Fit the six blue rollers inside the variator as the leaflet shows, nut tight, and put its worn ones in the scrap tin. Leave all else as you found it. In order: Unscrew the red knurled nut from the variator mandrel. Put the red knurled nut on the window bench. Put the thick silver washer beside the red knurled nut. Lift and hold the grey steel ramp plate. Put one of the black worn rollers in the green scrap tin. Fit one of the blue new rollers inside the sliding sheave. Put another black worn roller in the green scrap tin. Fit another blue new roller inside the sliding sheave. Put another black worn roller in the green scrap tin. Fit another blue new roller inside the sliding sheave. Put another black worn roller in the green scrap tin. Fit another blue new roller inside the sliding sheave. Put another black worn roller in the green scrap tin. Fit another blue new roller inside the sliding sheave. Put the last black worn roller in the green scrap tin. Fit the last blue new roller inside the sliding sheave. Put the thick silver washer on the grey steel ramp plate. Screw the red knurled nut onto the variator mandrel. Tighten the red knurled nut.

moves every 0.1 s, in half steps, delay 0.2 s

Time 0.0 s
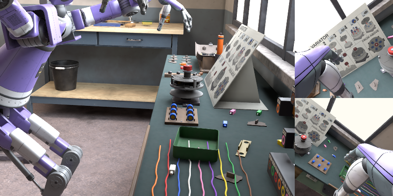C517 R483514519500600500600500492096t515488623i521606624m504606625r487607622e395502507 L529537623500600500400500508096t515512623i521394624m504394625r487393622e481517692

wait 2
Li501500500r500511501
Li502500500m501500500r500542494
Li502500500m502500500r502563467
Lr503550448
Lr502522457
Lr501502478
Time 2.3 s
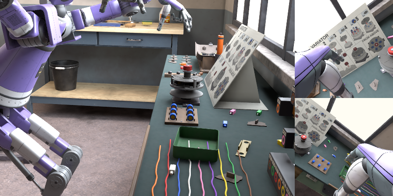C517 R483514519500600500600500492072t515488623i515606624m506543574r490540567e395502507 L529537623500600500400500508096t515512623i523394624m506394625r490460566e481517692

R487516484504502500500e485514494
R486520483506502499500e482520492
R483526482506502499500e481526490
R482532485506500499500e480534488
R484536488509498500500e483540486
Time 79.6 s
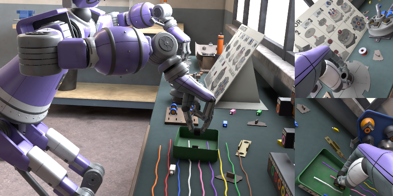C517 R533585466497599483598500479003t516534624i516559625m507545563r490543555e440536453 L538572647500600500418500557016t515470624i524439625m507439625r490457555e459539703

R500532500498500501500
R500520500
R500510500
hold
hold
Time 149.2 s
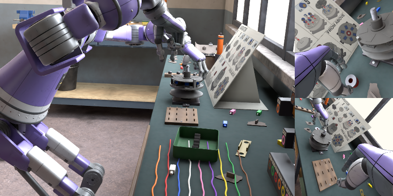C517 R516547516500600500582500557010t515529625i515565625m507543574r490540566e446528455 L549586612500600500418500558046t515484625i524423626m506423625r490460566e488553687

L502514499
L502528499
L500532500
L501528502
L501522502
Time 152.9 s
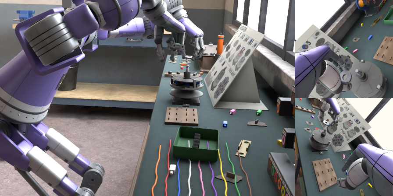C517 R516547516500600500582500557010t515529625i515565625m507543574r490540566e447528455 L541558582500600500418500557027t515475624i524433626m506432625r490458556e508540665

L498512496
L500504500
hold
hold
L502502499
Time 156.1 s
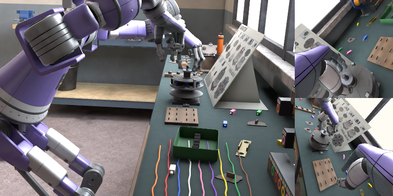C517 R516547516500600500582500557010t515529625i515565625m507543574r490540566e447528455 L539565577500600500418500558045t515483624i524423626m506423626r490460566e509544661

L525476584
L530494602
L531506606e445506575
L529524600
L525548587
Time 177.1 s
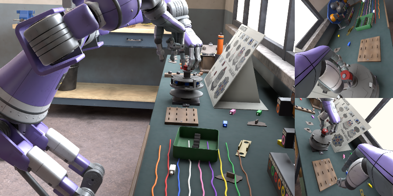C517 R516547516500600500582500557010t515529625i515565625m507543574r490540566e447528455 L539566577500600500450500587020t520472624i523436625m505437625r490457556e504524669

L500500500500512500500
L500500500500512500500t488471488m501513494
L500500500500510500500
L500500500500510500500
L500500500501512502500
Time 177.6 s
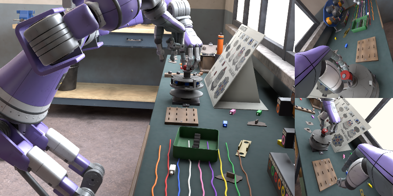C517 R516547516500600500582500557010t515529625i515565625m507543574r490540566e447528455 L539566577501600500457501590020t519472624i525437625m505437625r490457556e504525669

L500500500501516502500
L500500500500498500500t487471487i497514495
hold
hold
hold
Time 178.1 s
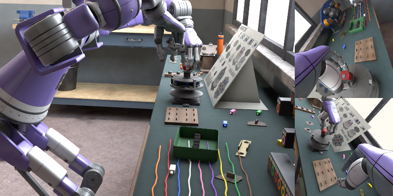C517 R516547516500600500582500557010t515529625i515565625m507543574r490540566e447528455 L539566577500600500459500591020t518471624i524437625m505436625r490457556e504526669

L503500501500504500500
Lt490475490i498512496m501512495
Lt495490497i499505499m500505498
Lt500501500i500499500m499500500
Li500499500m500499500
Lt499501500i500498500m500498500
Lt498501500i500498500m500498500
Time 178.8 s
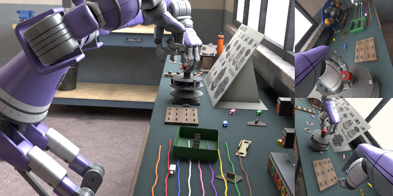C517 R516547516500600500582500557010t515529625i515565625m507543574r490540566e447528455 L539566577500600499460501591022t519473624i524436625m505436625r490457556e504526669

Lt498504500i500496500m500495500r500500501
Lt497510500i500491500m500490500r500502505
Lt497510500i500490500m501490500r500501505
Lt498506500r500501505
Lr500501505
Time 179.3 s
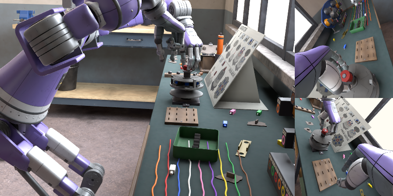C517 R516547516500600500582500557010t515529625i515565625m507543574r490540566e447528455 L539566577500600500460501592034t517478624i524430625m505429625r490458557e504526669

Li499499500r500501505
hold
L500484500
L498462501
L497444506500498500500
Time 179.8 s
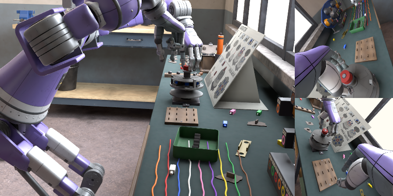C517 R516547516500600500582500557010t515529625i515565625m507543574r490540566e447528455 L539566577500600500460501592047t516484624i524423625m506423625r490460565e504526669

L493436517500494500500
L488446545500478500500e470472532
L479458575500460500500e447472558
L474470594500448500500e435482569
L471476598500446500500e433494566
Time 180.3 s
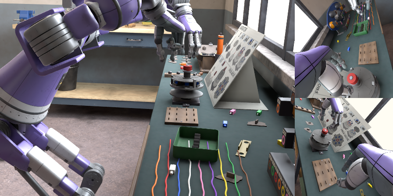C517 R516547516500600500582500557010t515529625i515565625m507543574r490540566e446528455 L538554581500600500454501589047t516484624i523423625m506423625r490460566e501521671

L472478599501448502500e431500562
L472476599501448502500e434504554
L477480583501456502500e450512541
L483486564501466502500e463514529
L491492537501480502500
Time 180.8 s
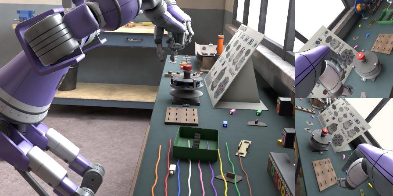C517 R516547516500600500582500557010t515529625i515565625m507543574r490540566e446528455 L531547606501600499419501559047t516484624i523423625m506423625r490460566e484519688

L496494518503490501500
L498498505
hold
L500500500
hold
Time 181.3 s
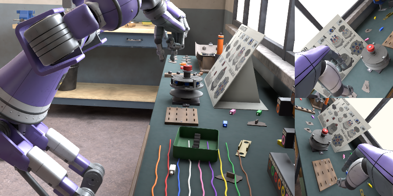C517 R516547516500600500582500557010t515529625i515565625m507543574r490540566e447528455 L528544616500600500410500543047t516484624i523423625m506423625r490460566e478521692

hold
hold
hold
hold
hold
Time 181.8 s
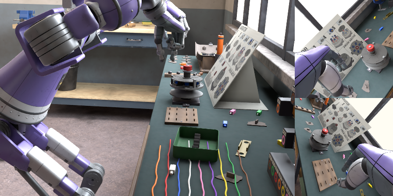C517 R516547516500600500582500557010t515529625i515565625m507543574r490540566e447528455 L528544616500600500410500544047t516484624i523423625m506423625r490460566e478521692

hold
hold
hold
hold
hold
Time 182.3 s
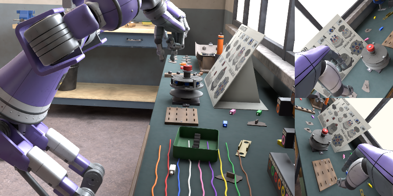C517 R516547516500600500582500557010t515529625i515565625m507543574r490540566e447528455 L528544616500600500410500544047t516484624i523423625m506423625r490460566e478521692

done
